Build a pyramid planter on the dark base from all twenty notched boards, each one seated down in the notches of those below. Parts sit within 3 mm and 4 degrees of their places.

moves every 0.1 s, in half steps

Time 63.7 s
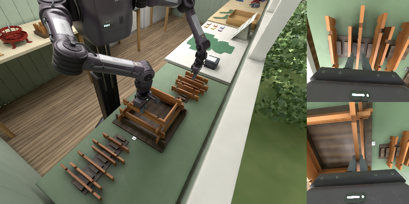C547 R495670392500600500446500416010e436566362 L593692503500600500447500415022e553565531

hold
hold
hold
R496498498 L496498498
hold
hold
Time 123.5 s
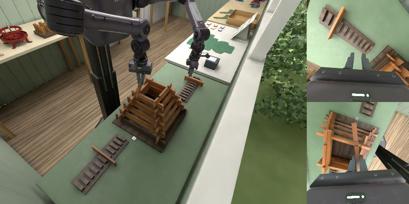C547 R491635415500600500402500521009e442537366 L577667482500600500497500400022e551554537

R526510547500538500500 L551548570500526498500
R522512539502536498500e537510527 L549550572500528500500
R513514529502534500500e531498527 L549550570500528500500e502518496
R507514518500528500500e523496521 L547550566500530498500
R502514510500522498500e514508511 L543552564500534498500
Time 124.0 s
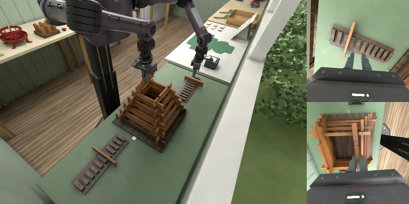C547 R497639423500600500413500550009e451539373 L591682501500600500470500405022e551559538

R498508504500512498500 L538548554500536498500
R496502498500504500500 L528542543500534498500e507532478
L517532527500526500500
L505524516500518500500
L500512504500510498500
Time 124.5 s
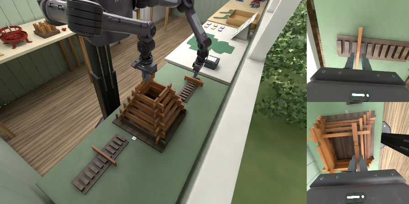C547 R497640423500600500415500553009e452540373 L597692510500600500447500415022e552565533

hold
L498498500
hold
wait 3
R496500498 L496496496
R494500498
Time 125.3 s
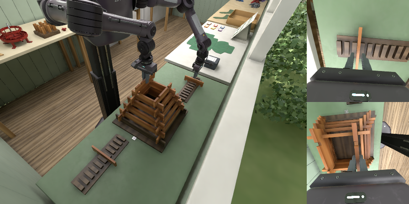C547 R497640423500600500415500553009e452540373 L597692509500600500447500415022e552566533

hold
hold
L496498500
L496500500
R498504498 L496512500
R498510498 L496528500
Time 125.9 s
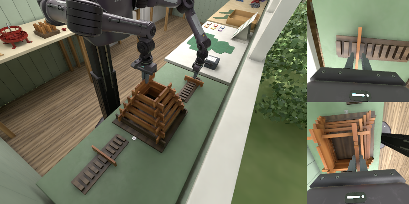C547 R497640423500600500415500553009e452540373 L597694509500600500447500415022e552566532

R496514498 L496536502
R496518500 L496536500
R496518500 L496528500
R496514500 L496518500500500500478
R496512500
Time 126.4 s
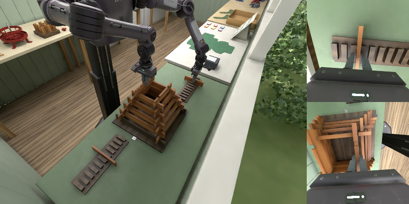C547 R497645423500600500415500553009e453543373 L597703509500600500447500415022e553573527

R496514500 L496500500
R496512500
R498508500
R498504500
hold
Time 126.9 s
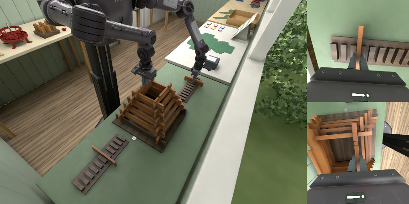C547 R497648423500600500415500553009e453545373 L597703509500600500447500415009e553573526

hold
R496502500500500500513
hold
hold
hold
hold
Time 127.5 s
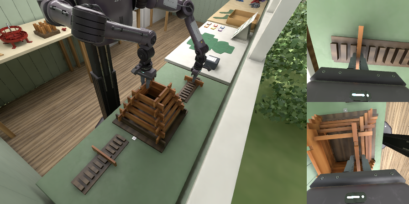C547 R497648423500600500415500553022e453545373 L597703509500600500447500415009e553573527

hold
R496486500 L498486500
R498464500 L498466500
R496448496500496500500 L496440500
R490442492500484500500 L494416498
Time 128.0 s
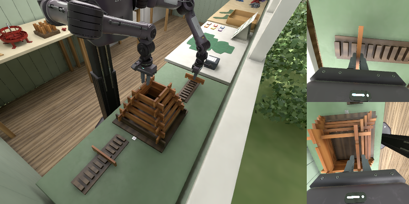C547 R496640422500600500414500551022e452541373 L597694509500600500447500415009e552568531

R483448483500474500500 L481408485
R477466469500468500500e469466483 L460416464
R470484455500464500500e463472479 L446428446
R462496444500464500500e453482472 L439434438
R455508434500464500500e445490468 L437440436
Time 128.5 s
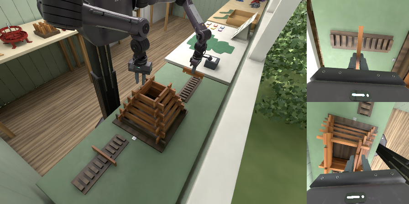C547 R489634411500600500402500521022e441533367 L585673497500600500447500415009e548558543

R453518426500464500500e439496466 L437444438
R449526422500464500500e435502467 L435444439
R447532420500466500500e433506469 L433446437
R445538418500466500500e437510475 L435448435
R447542418500468500500e437516477 L433450435
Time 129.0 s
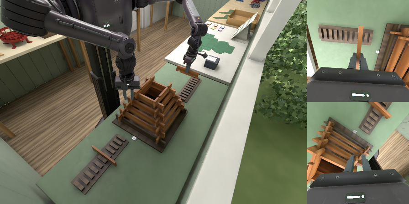C547 R475643389500600501401500487022e422534358 L568658479500600500447500415009e548556543

R449544418498468498500e429536475 L433450433
R449548420498468498500e423560475 L433452433
R449550422500470500500e425566481 L433452435
R449554424500470500500e427564489 L431454435
R449556426498470500500e444552496 L431456433
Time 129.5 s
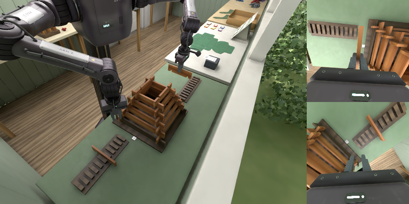C547 R461658367500600501409500460022e401548353 L550645461500600500447500415009e554553532

R449558428498468500500e454544498 L431456433e525474423
R455560430500466498500e464536501 L431458431e520454407
R455566432500466498500e474536503 L431460431e512438399
R457568436498466500500e488534502 L431462433e502440398
R464568441498464500500e498536502 L429464431e494446398
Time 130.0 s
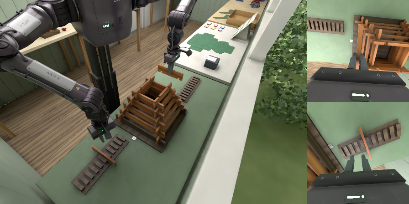C547 R449676348500600500426500433022e392558353 L531634441500600500447500415009e557541507

R470566453500464500500e504538504 L429472431e486460398
R477564467500464498500e514532501 L431480433e482478401
R485554479498470498500 L442494444e485496421
R492542490498480500500 L460512464e488508442
R498528500498490500500e512526504 L481518483
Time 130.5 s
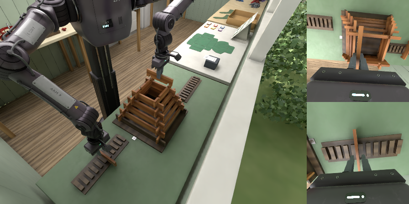C547 R444692340500600500446500416022e395566354 L516633426500600500447500415009e553536484

R500510504e508516502 L494510498
R498500504500500500500e508502500
R500496504e506502500
L500498502
hold
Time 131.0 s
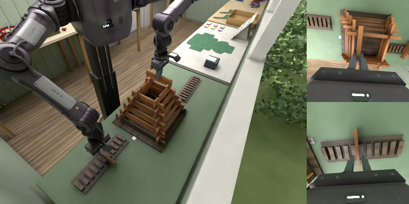C547 R445692340500600500447500415022e395568354 L515634426500600500447500415009e553536483

hold
hold
R502498504 L502500506
hold
L502500506
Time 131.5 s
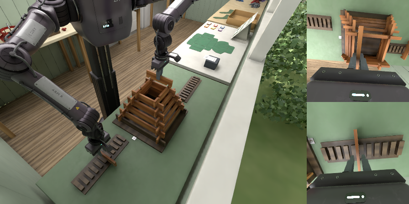C547 R445692340500600500447500415022e395568354 L516634426500600500447500415009e553537483

hold
hold
R498514504 L500504502
R498530504 L500510502
R500536504 L500516502
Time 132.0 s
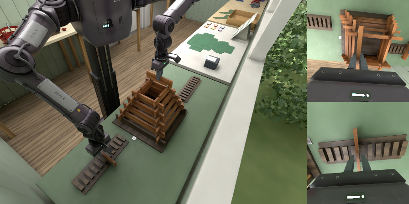C547 R445697340500600500446500416022e396570355 L516636426500600500447500415009e553537483

R502536502 L500518502
R500528502 L500516504
R498518504500500500478 L498514504
R500508504 L498514504
L500514504
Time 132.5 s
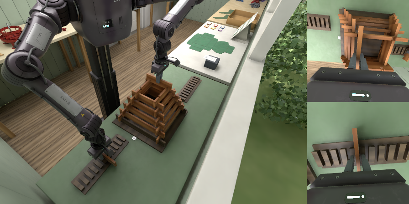C547 R445703340500600500447500415022e400575356 L516640426500600500447500415009e553540481

L500512504
L500510502
L500504502
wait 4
L500502502500500500513
hold
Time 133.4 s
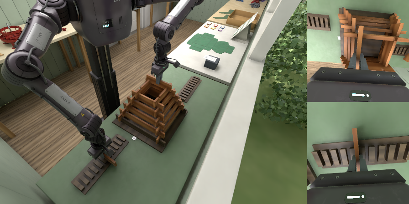C547 R445703340500600500447500416009e400575356 L516642426500600500447500415009e553541481

hold
hold
hold
L500500504
R498486502 L500486504
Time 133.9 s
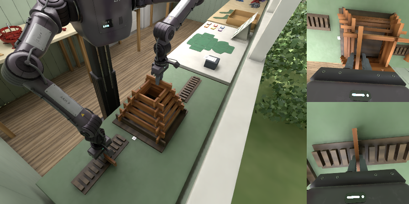C547 R445703340500600500447500415009e400575356 L516642426500600501447500415022e553541481

R498466502 L498464504
R500442504 L505446514498500500540
R500418504 L517434533500500500540e504460546
R511406516 L532436555500498500540e503446568
R527408533 L545454576500498500540e504460590
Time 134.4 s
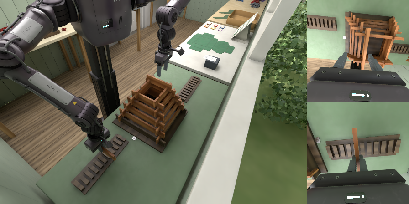C547 R446683342501600500446500416009e392565354 L521627434500600500447500415072e554532492

R540416546 L552472588500500500540e506488606
R546422554 L558484592500500500531e503510612
R550428558 L556496588e496520608
R550432560 L552508586
R552434560 L541518570
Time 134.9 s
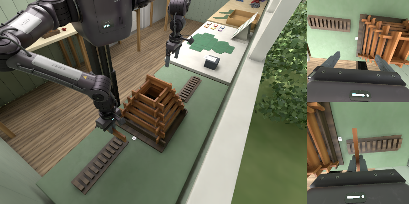C547 R460663357500600500446500416009e394558353 L536626457500600499447499415110e554535524

R553436562e550476496 L524526547
R553438564 L513524523
R555440562 L504512508
R555444564
R555444566e572468509
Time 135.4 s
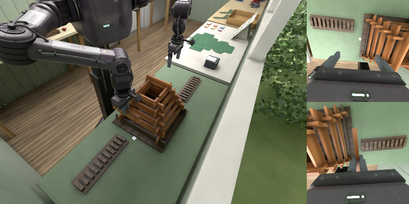C547 R476646375500600500446500416009e409552353 L539630462500600500447500415110e553539531

R557444568e581444517
R557446570500498500500e583438525
R557450570e581440533
R559454570e578452537
R561462570e578464543
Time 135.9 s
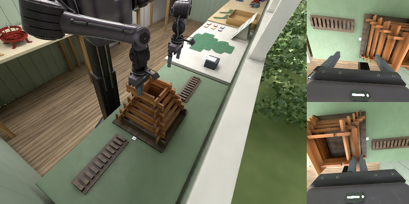C547 R493633394500600500447500415009e430537360 L539630462500600500447500415110e553539531

R561474572e578472549
R548492558e566488543
R530516537
R513522517
hold
